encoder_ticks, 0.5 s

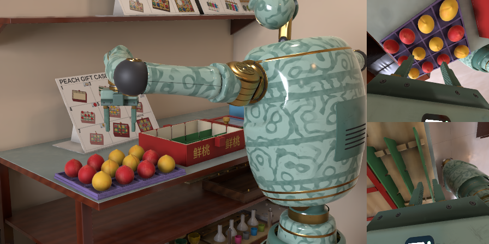R joints 114 86 -109 141 -127 102 -66, 343 -334 78, 0 0 -100, -100 1 0, 24. L joints 132 77 -113 115 134 -111 29, 444 388 160, 1 0 -100, -70 -71 0, 68. Torso joints 221. Base. Camera -762 1310 523, 69 -69 -22, -70 -71 0
3346,3024,810,3648,598,3205,1294,24,3554,2920,757,3355,3568,786,2372,68,221,0,0,2048

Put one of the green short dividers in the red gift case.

3271,3008,773,3630,551,3110,1347,24,3554,2921,757,3355,3568,786,2372,68,221,0,0,2048
